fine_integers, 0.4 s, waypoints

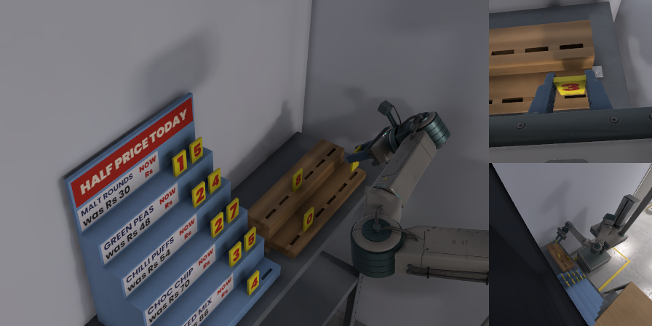R 643 -117 100, 74 10 -67, 13 -99 0, 35. Camera 1 970 1121, 52 -55 -65, -72 -69 0
64341,-11689,10007,-28145,-1846,-12614,3483

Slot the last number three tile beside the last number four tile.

62396,-4059,14073,-28066,-1775,-12698,2483
